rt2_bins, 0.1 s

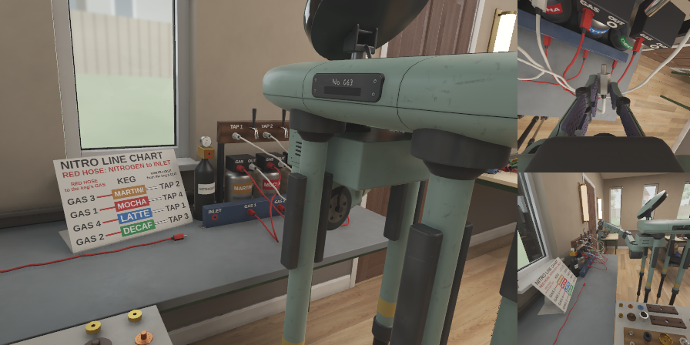R 676 -416 1051, 23 -23 -95, 28 -92 29, 19. Base. Camera -334 501 1271, 83 -50 -25, -50 -86 5

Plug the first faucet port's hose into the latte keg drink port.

0 135 127 111 122 127 115 254 128 128 128
